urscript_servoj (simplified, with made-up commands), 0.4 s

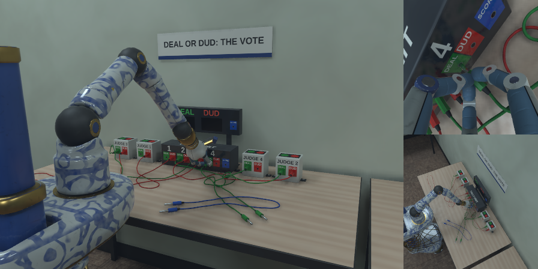R joints -10 55 -20 99 -30 -19 -145, 705 -60 49, 69 -7 -72, -73 -5 -68, 2, tips 0 -4 141, 12 3 144, -11 3 144. Torso joints 506. Base. Camera -575 -671 489, 88 43 -21, 44 -90 -2
servoj([-0.1676, 0.9629, -0.3465, 1.7262, -0.5188, -0.3291, -2.5262])
rq_move(252)
set_thumb([0.000, -0.004, 0.141])
set_index([0.012, 0.003, 0.144])
set_middle([-0.011, 0.003, 0.144])
set_torso([0.506])
set_base([0.000, 0.000, 0.0000])

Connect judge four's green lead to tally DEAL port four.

servoj([-0.0406, 0.9459, -0.2196, 1.7071, -0.5930, -0.3210, -2.5051])
rq_move(255)
set_thumb([0.000, 0.000, 0.139])
set_index([-0.006, -0.004, 0.134])
set_middle([0.006, -0.003, 0.134])
set_base([0.000, 0.000, 0.0003])
